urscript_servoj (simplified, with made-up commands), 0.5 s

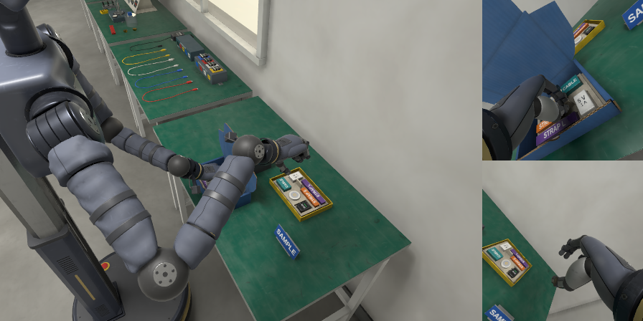R joints 18 57 -16 116 36 -53 18, 579 -331 1133, 41 -8 -91, 89 27 38, 48, tips 15 15 125, 23 78 125, 6 78 126, -10 40 66, -21 39 60. L joints 14 -1 -61 81 -31 -67 64, 454 -84 842, 18 4 -98, -98 9 -17, 0, tips 15 -40 123, 22 -54 125, 7 -53 126, -10 -43 56, -22 -41 51. Torso joints 858. Base. Camera 133 -811 1753, 36 63 -69, 87 -49 1
right: servoj([0.3178, 0.9966, -0.2788, 2.0237, 0.6213, -0.9277, 0.3223])
right: rq_move(127)
right: set_thumb([0.015, 0.015, 0.125])
right: set_index([0.023, 0.078, 0.125])
right: set_middle([0.006, 0.078, 0.126])
right: set_ring([-0.010, 0.040, 0.066])
right: set_little([-0.021, 0.039, 0.060])
left: servoj([0.2526, -0.0259, -1.0699, 1.4067, -0.5381, -1.1706, 1.1149])
left: rq_move(255)
left: set_thumb([0.015, -0.040, 0.123])
left: set_index([0.022, -0.054, 0.125])
left: set_middle([0.007, -0.053, 0.126])
left: set_ring([-0.010, -0.043, 0.056])
left: set_little([-0.022, -0.041, 0.051])
set_torso([0.858])
set_base([0.000, 0.000, 0.0000])

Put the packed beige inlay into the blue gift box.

right: servoj([0.3164, 0.9960, -0.2790, 2.0232, 0.6198, -0.9263, 0.3223])
right: rq_move(125)
right: set_thumb([0.015, 0.014, 0.124])
left: servoj([0.2570, -0.0235, -1.0773, 1.4026, -0.5346, -1.1712, 1.1219])
left: rq_move(233)
left: set_thumb([0.015, -0.035, 0.124])
left: set_index([0.023, -0.060, 0.125])
left: set_middle([0.006, -0.059, 0.126])
left: set_ring([-0.010, -0.042, 0.056])
left: set_little([-0.021, -0.041, 0.051])
set_torso([0.859])
set_base([0.000, 0.000, -0.0001])
